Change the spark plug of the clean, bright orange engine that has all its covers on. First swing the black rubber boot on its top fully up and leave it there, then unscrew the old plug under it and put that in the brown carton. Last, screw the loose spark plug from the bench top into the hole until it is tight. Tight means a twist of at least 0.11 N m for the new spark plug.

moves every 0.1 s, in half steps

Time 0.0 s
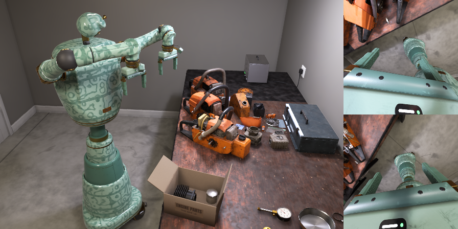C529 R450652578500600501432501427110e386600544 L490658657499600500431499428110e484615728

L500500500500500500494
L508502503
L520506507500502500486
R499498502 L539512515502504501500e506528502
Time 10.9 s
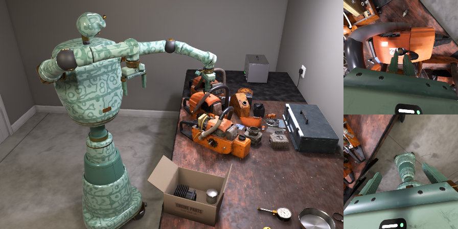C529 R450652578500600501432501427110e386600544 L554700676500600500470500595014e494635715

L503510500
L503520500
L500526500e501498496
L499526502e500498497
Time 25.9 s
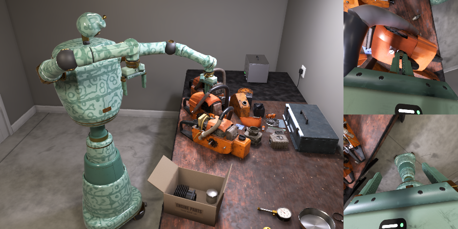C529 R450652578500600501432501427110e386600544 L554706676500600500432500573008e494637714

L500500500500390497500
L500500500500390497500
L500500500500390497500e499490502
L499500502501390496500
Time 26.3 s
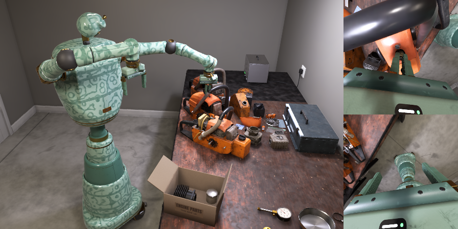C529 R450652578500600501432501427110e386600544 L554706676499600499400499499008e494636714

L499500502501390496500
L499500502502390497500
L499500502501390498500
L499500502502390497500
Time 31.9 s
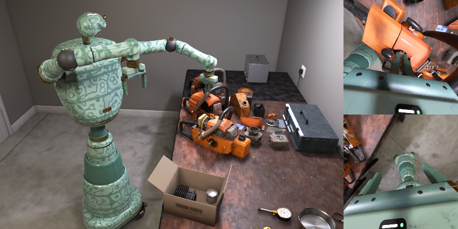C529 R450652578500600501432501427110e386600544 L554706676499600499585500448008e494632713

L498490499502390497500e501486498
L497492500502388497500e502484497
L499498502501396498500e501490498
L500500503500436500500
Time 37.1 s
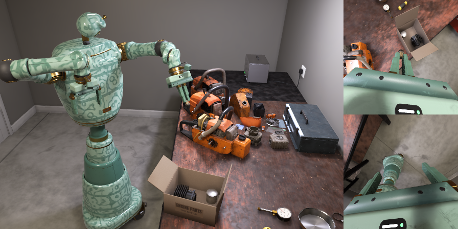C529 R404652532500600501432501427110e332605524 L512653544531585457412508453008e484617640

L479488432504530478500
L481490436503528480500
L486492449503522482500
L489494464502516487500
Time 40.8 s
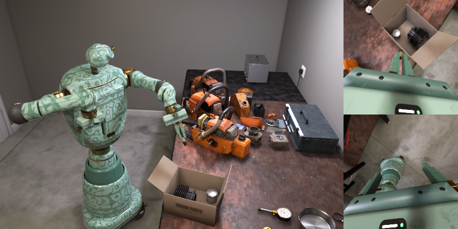C529 R404695532500600501432501427110e334650517 L508695529533582453406523474008e484670624

R499540502e504548491 L500540500e517552498
R499540502502500501500e506548489 L500540500e517554498
R499544502e506550489 L499544502e517558498
R500542503e506548489 L499542502e517554498
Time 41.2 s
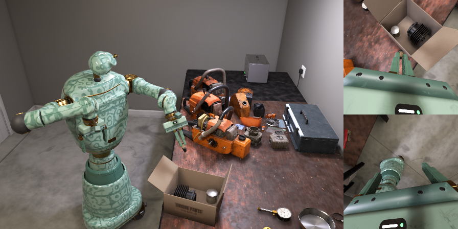C529 R404704531500600502432501427110e335661515 L508704529533582453406523474008e488682624

R500538503e504546491 L497538500e517550498
R499538502e503548490 L497536500e518552496
R499536502e504550488 L499534502e516554495
R499530502498500499500e503546490 L499528502498500499500e516546495
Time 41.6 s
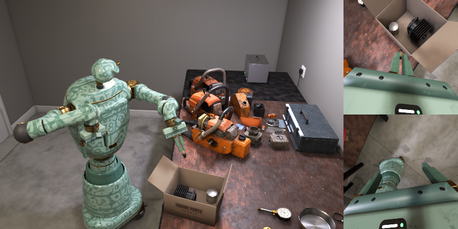C529 R404712532500600501432501427110e336671512 L508712529534582453406523474008e492693623

R498520503e503534492 L499518502e511532496
R498508503e501518496 Le505518496
R498502503 L496498502
hold
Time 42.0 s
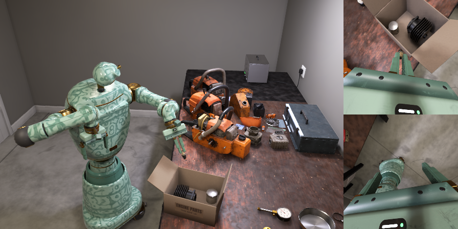C529 R404714532500600501432501427110e336676511 L508713530534581452407524473008e493698622

L499500502
hold
hold
L503504490504510495500
L508510479506520492500
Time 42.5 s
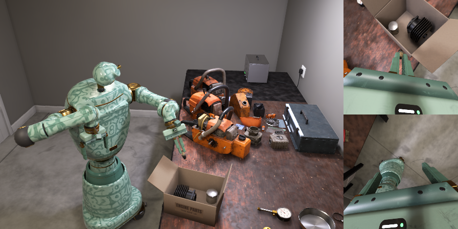C529 R404714532500600501432501427110e336676511 L508714529534581452406525476008e493698621

L511514468508526489500
L514514465510528487500
L512514464511530486500
L512514467511532486500
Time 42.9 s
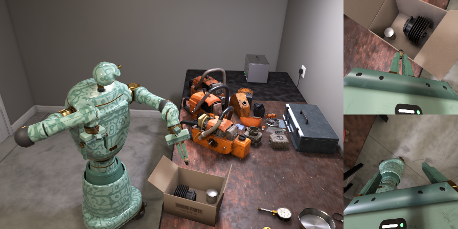C529 R404714532500600501432501427110e336676511 L511717521531582452406534498008e487696616

L510514470507528488500
L508510476504520491500
L504504488502512494500
hold
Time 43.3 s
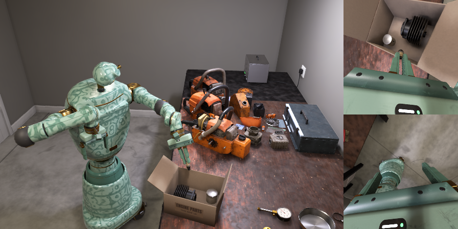C529 R404714532500600501432501427110e336676511 L513719516529582451409540514008e482694612

L502500501500500500500
hold
L497498500
hold
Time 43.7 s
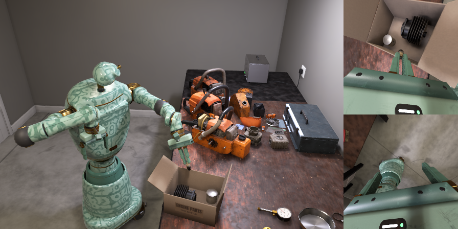C529 R404714532500600501432501427110e336676511 L513720516529582450410540515008e482694611

R500502500 L499498502
R500506500
R500510500e502516497 L500496500e504504498
R499514502e505522494 Le507510498
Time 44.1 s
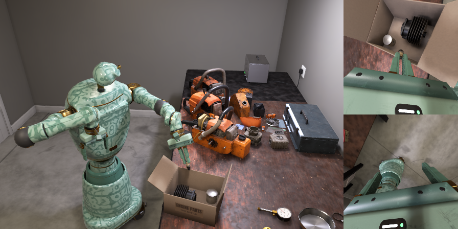C529 R404716532500600501432501427110e336677511 L513719516529582450410541515008e482694611

R500518500e505524494 Le510512497
R500520500e503524492 Le510512497
R499522502e503530492 Le510516497
R499526502e504534491 L499496502e511516496
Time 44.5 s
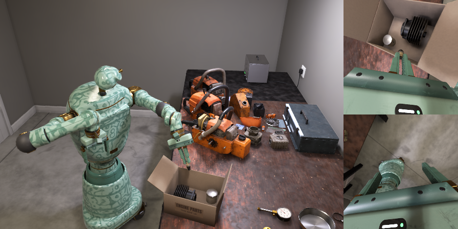C529 R404720532500600501432501427110e337683509 L513719516529582450410540515008e485698611

R500532500502500501500e504536491 Le512518494
R500534500e506540489 Le515520494
R499536502e507544488 Le515522494
R500536503e507544488 L499496502e513522492
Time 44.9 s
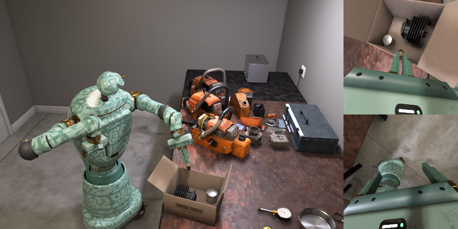C529 R404728531500600501432501427110e338692507 L513719516529582450410540515008e488702609

R500538503e507546488 Le512522491
R500542500e507548488 Le512520491
R500544500e507548488 Le512520491
R499544502e507550488 Le510522490
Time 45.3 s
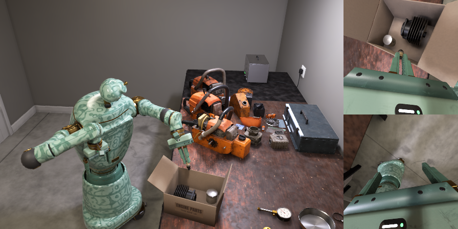C529 R404738531500600501432501427110e340702504 L513719516529582451410540515008e490707608

R499542502e507548488 Le508520489
R499542502e507546488 L497496500e508518489
R499542502e508550486 Le508518489
R500542500e508552486 Le508520489
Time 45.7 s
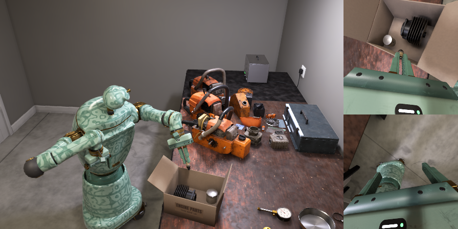C529 R404747532500600501432501427110e342713502 L513719516529582451410540515008e492711605

R499542502e508550486 Le508520489
R499540502e511550486 Le507520488
R499536502e511550486 L499498502e504518488
R499536502e510546487 Le503516490
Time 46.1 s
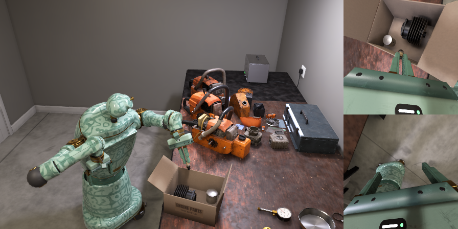C529 R404756531500600501432501427110e344724498 L513719516529582451410540515008e494716602

R499534502e508540489 Le503514490
R498532503e510542487 Le503516490
R499530502e512542487 L500502500e501516488
R499526502e510536490 Le500512493
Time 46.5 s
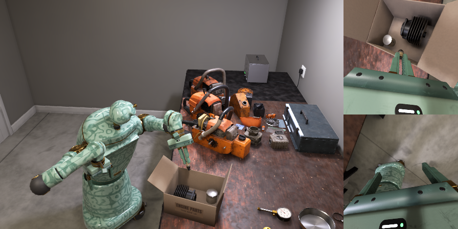C529 R404763532500600501432501427110e346733496 L513719516529582451410540515008e494719600

R498522503e507528490 Le498506493
R498518503e505524494 L499498502e499508494
R500514500e505520494 Le501508496
R499512502e504516495
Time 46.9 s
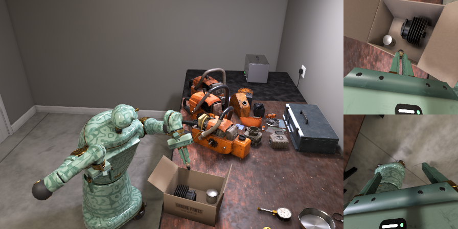C529 R404768532500600501432501427110e347738494 L513719516529582451410541515008e494720599

R499508502e504514495 L500502500e502506497
hold
hold
L499498502
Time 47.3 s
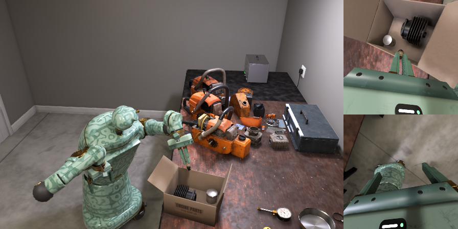C529 R404769532500600501432501427110e348740494 L513719516529582451410541515008e494721599

hold
R499500502
hold
L502508497
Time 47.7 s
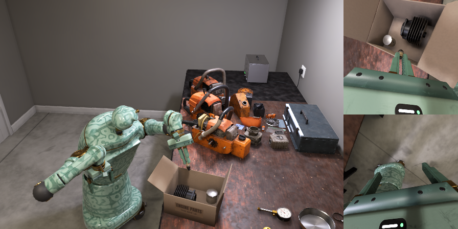C529 R404769532500600501432501427110e348740494 L513719516529582451410541515008e494721599

L507520488
L514536475
L520550467
L523560462498498499500
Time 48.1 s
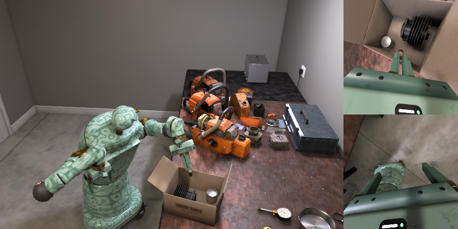C529 R403769532500600501432501427110e348740494 L516727511529582451410540515008e493724596

L524562458
L521556463
L516546472
L514540478
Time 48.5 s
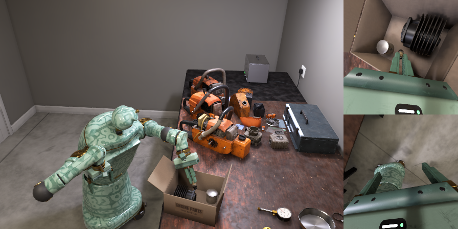C529 R403769532500600501432501427110e348740494 L521740503529582451410541514008e490729592

L512536481
L509530484
L507524488
L504518491
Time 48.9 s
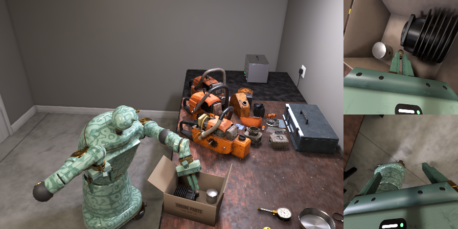C529 R404769532500600501432501427110e348740494 L523747499529582451410541514008e488730590

L502516494
L502510497
L503504500500500500510
hold
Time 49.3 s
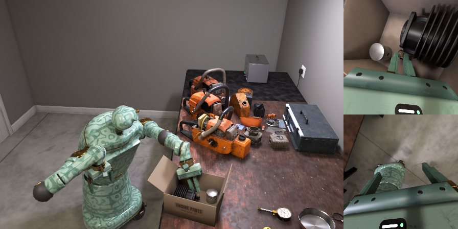C529 R404769532500600501432501427110e348740494 L524750498529582451410541514018e487731589

hold
hold
L495484506
L490470513
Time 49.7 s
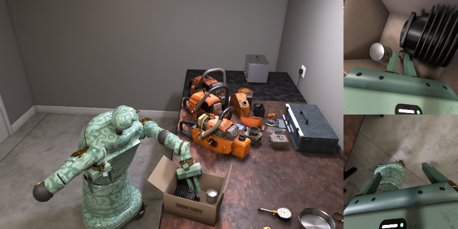C529 R404769532500600501432501427110e348740494 L524748498529582450410541514018e487731590

L488460519
L486456525
L483448530
L481442536
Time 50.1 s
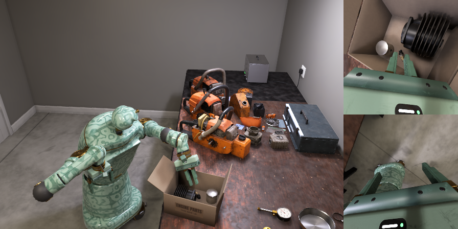C529 R404769532500600501432501427110e348740494 L521739503529582450410541514018e491729593

L476434542499500502500
L473430550499498502500e522472524
R500500503498500499500 L475444554501490506500
L479462554500480510500
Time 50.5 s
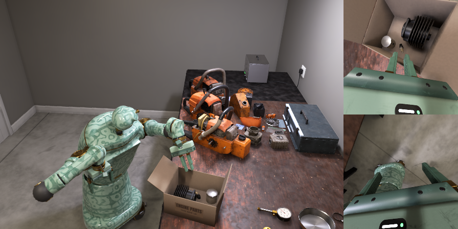C529 R404769532500600501432501427110e348740494 L516726513530582451409540511018e495725598

L481474558500472513500
L485478564501468516500
L485480564502466517500
L484482561502466517500
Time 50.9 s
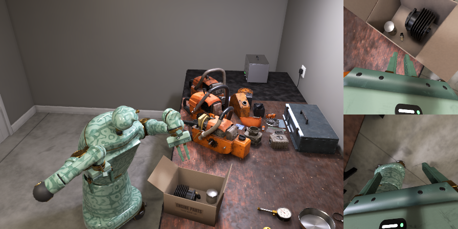C529 R404769532500600501432501427110e348740494 L512721526531585458405530490018e500722603

L487486550502472514500
L491490538502480511500
L494494521501488506500
hold
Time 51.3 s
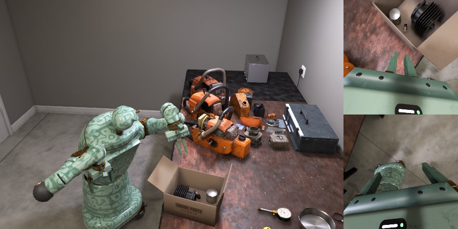C529 R404769532500600501432501427110e348740494 L510719534531588464406523475018e503717609

hold
hold
hold
R499496502
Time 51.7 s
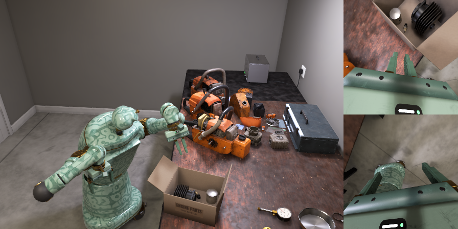C529 R404769532500600501432501427110e348740494 L510719534531588464406523475018e502717609

R499494502 L499500502
R499492502e496494502 Le502500501
R497490500e496490505
R497486500e496492502 L499498502
